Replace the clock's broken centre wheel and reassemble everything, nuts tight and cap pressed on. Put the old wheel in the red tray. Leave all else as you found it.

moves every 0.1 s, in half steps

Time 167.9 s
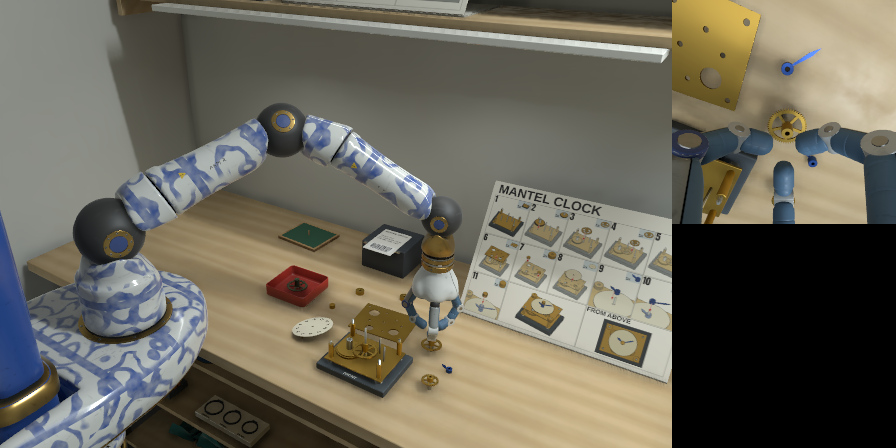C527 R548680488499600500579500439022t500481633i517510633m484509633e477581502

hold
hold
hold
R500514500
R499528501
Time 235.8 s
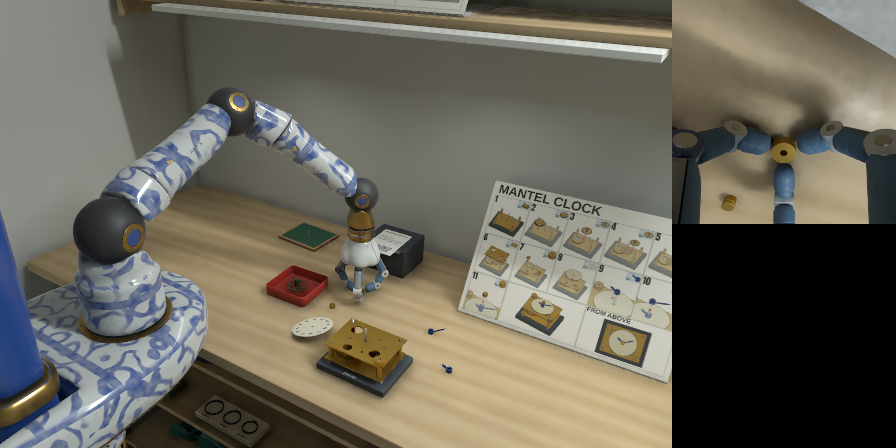C527 R514692539500600500579500438026t500479632i518510632m482511632e448581531

hold
R500500500
Rt500503500i498499500m502499500
Rt500505500i496498500m504498500
Ri496498500
Rt500504500i496498500m504498500
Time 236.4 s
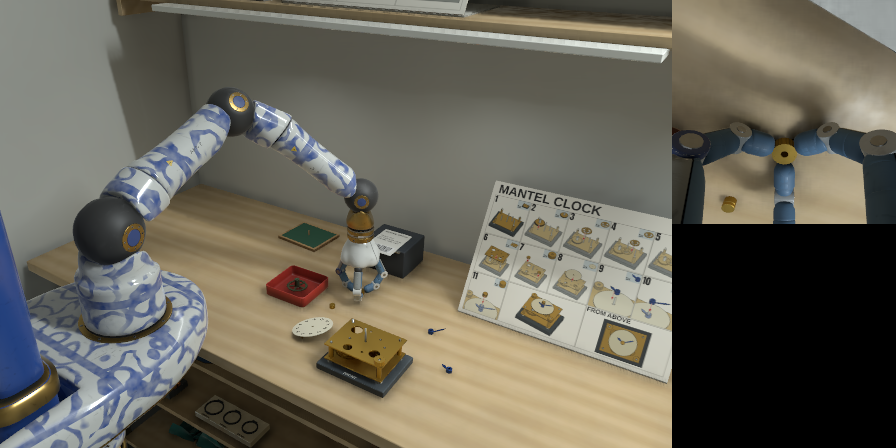C527 R513692539500600500579500438019t500483632i515509632m485509632e448581531

Rt500500499i498499499m501499499
Rt500504497i493496495m506496496
Rt500507495i489494492m510494492
Rt500508495i489494492m511494492
Rt500507496i490495494m509495494
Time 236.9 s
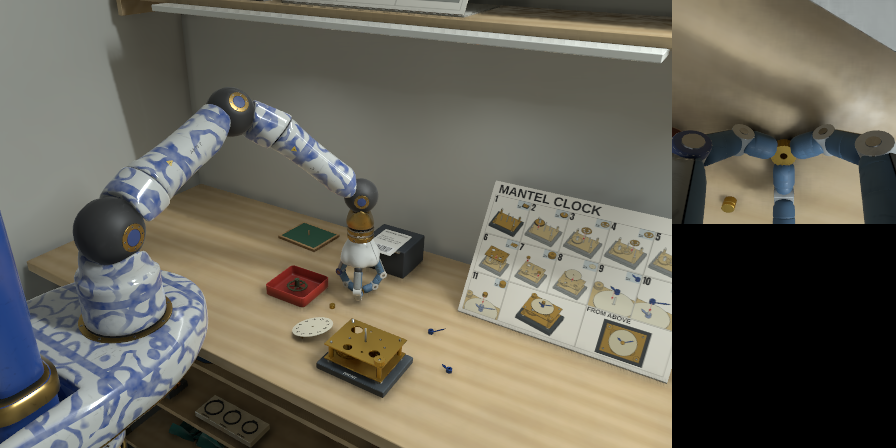C527 R513692539500600500579500438014t500485631i513507631m487507631e448581531

hold
R500496500500498500500
R500482494500490500500
R498468487500478500500
R497462475500450500500
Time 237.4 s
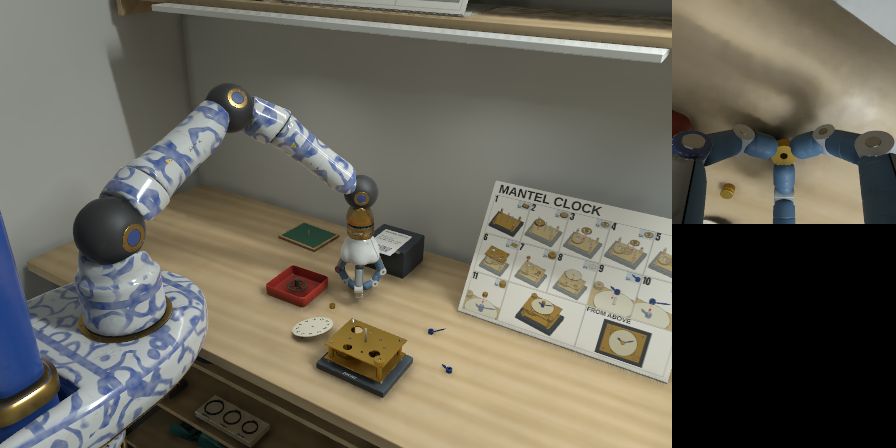C527 R513688538500600500584500445014t500485631i513507631m487507631e448577530

R495464459499422501500i490494493m510494493
R495466451499406501500t500508495i488493491m512493492e508450460
R495470448499398501500t500510494i487492490m513492490e509452456
R494474446499394501500t500510493i486492488m514492489e514452452
R494476446499396501500i485492489
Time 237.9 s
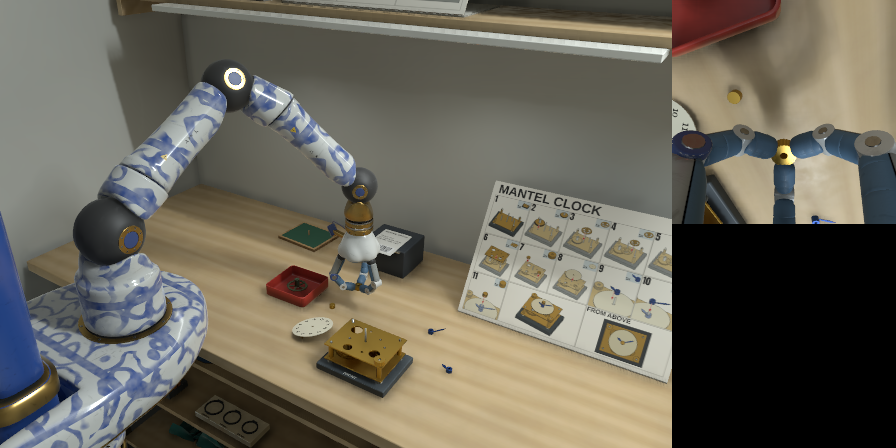C527 R512680525500600500596500528013t500485631i513507631m488507631e451564519

R494478446499396501500
R494478446499396501500
R495480448499396501500
R495482448499398501500
R494484446499396501500
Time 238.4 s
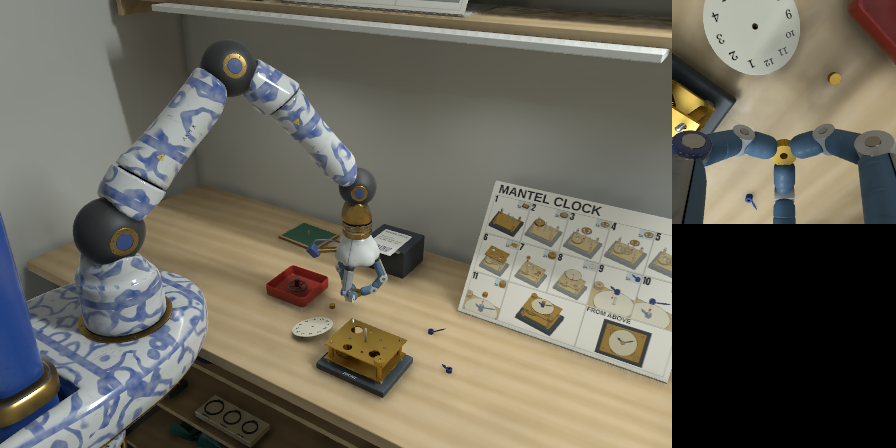C527 R511675512500600500541500591013t500485631i513507631m488508631e455553502

R494484446499396501500e507476445
R495486448499396501500e504478448
R494490449500396500500e507480445
R494494449499400501500
R495498453499410501500
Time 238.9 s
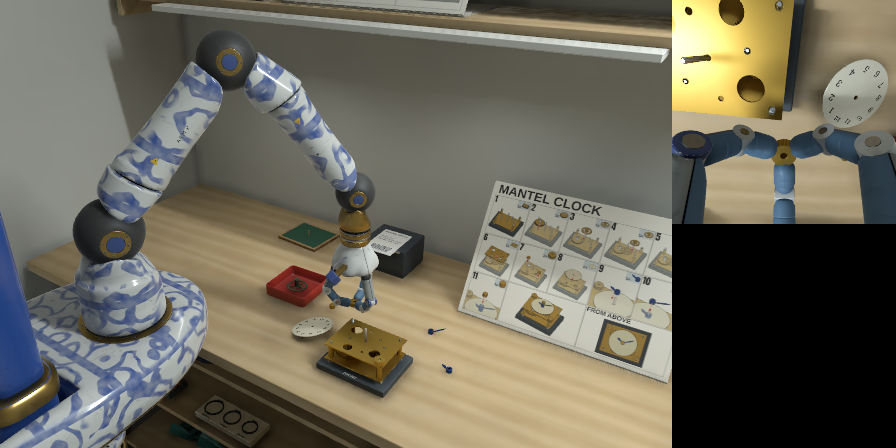C527 R509671497500600500440500580013t500485631i513507631m488508631e457547487

R497504463499428501500
R497510475500450500500
R497510486500474500500
R499504496500490500500
Rt500509494i487493490m511492491
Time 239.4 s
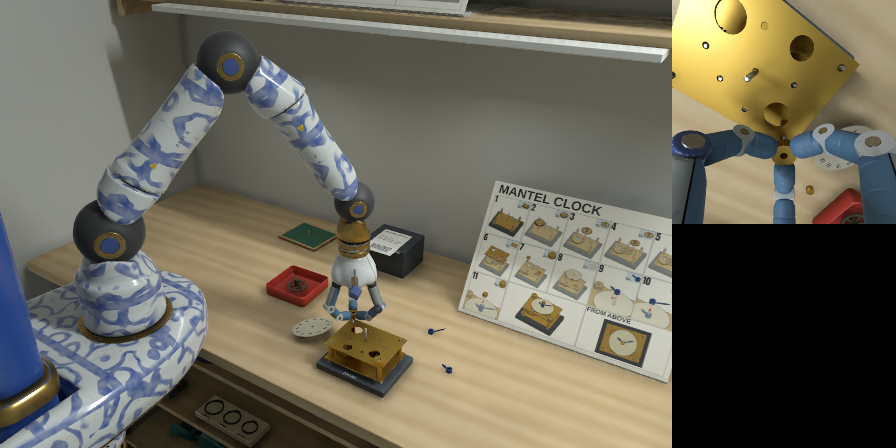C527 R509673491500600500413500549013t500485631i513507631m488508631e459547481

Rt500506496i490495493m508494494
hold
R500506500500502500500
R500514500
R500516500
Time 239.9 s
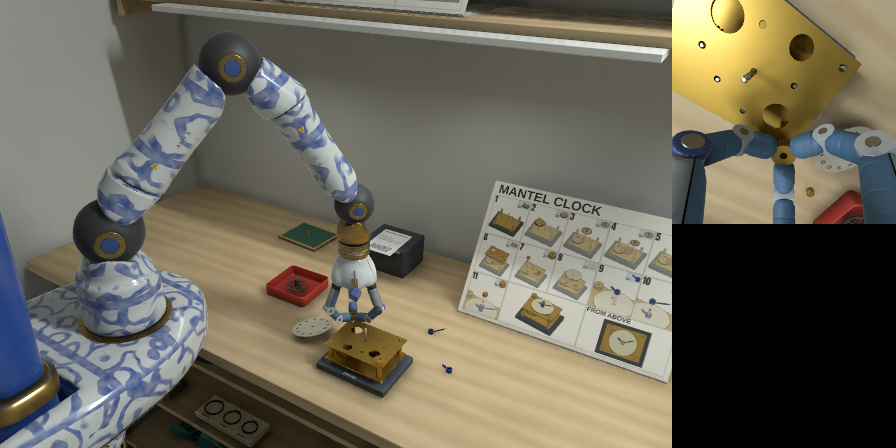C527 R509675491500600500413500550013t500485631i513507631m488507631e460547481

R500514500
Rt500507496i490494493m509493493
Rm509494493
Rm509494494
Rt500508495i489493492m510493492
R501502499500508500500t500510494i486492490m513492490
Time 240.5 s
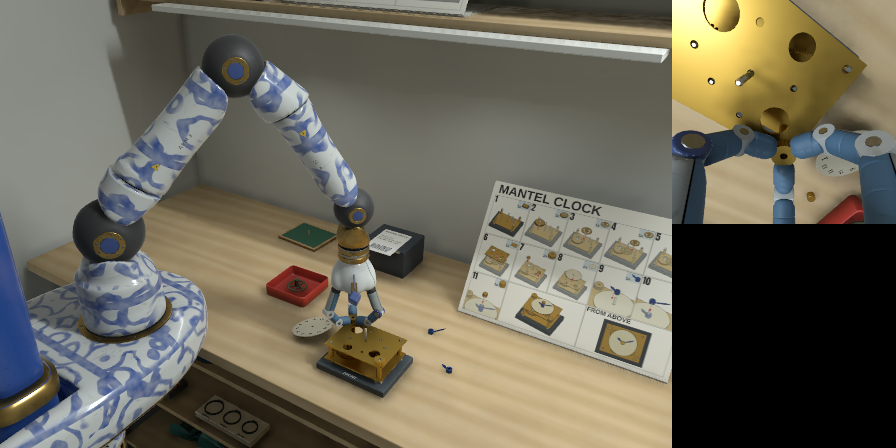C527 R509676491500600500414500550013t500485631i513507631m488507631e461548481

R501502499500550500500i486492489m513491489
R501502499500594500500
R500502500500614500500
R500502500500620500500e491508544
R500502500500620500500
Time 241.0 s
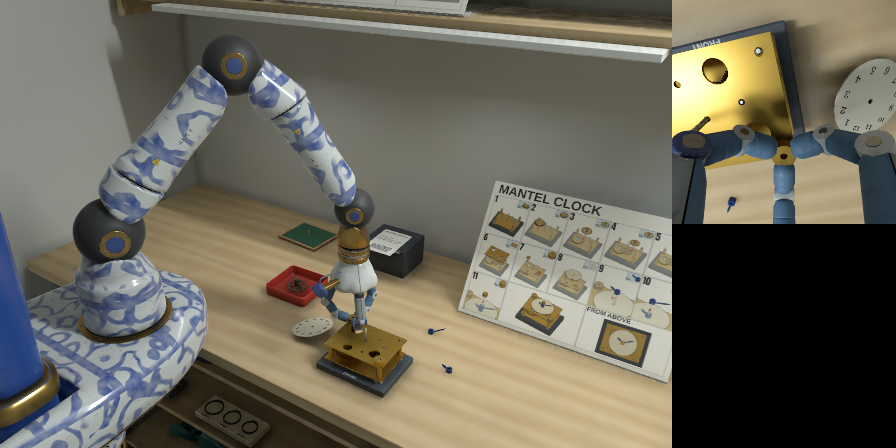C527 R509676491500600500486500599013t500485631i513507631m488507631e459549488

R500502500500618500500
R500502500500620500500
R500502500499620499500
R500502500499618499500e489516545
R500502500501620499500
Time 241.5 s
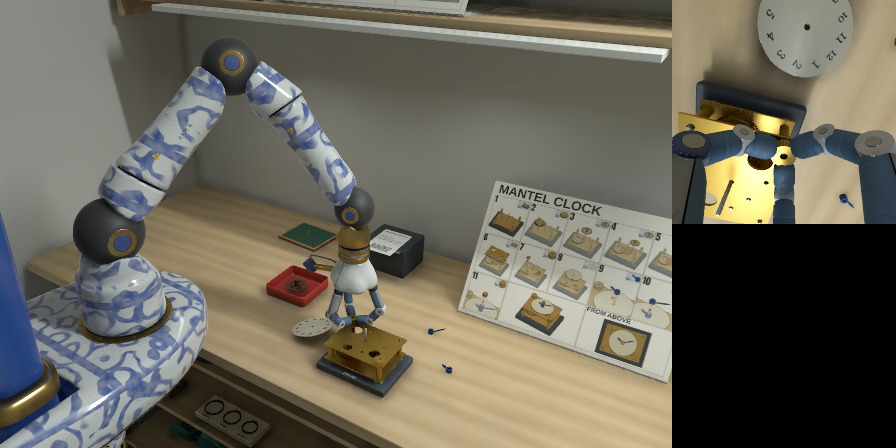C527 R509676491500600500582500557013t500485631i513507631m488507631e456552499

R500502500501620499500
R500502500500618500500e491522544
R500502500500620500500
R500502500500618500500
R500502500500618500500
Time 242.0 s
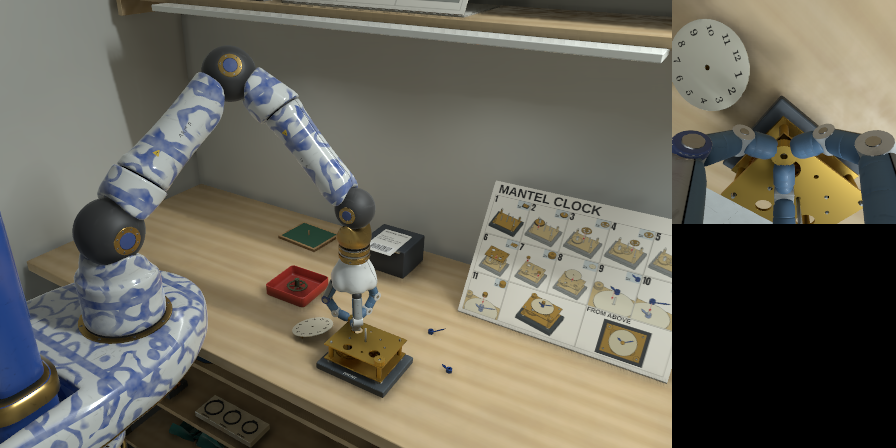C527 R509676491499600500588501452013t500485631i513507631m488507631e454557509

R500502500499618499500e489528543
R500502500499620499500
R500502500499620499500
R500502500501620499500e489532537
R500502500501620499500
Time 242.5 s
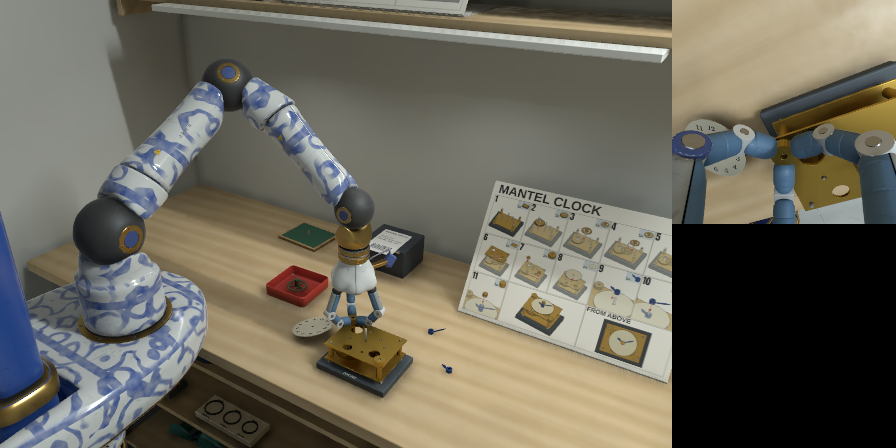C527 R509676491500600501497501400013t500485631i513507631m488507631e451565519

R500502500500620500500
R500502500500618500500
R500502500499618499500e490534530
R500502500499620499500
R500502500500620500500
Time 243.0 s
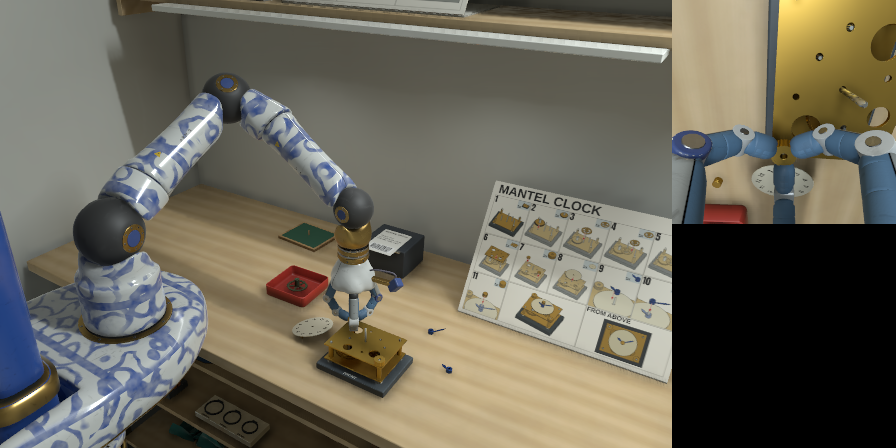C527 R509676491501600500409500458013t500485631i513507631m488507631e448573527

R500500500500610500500e496530521
R500500500500570500500
R500502500500526500500
Rt500509494i488493491m511492491
Rt500507495i490494493m509493493
Rt500506496i491495494m508494494
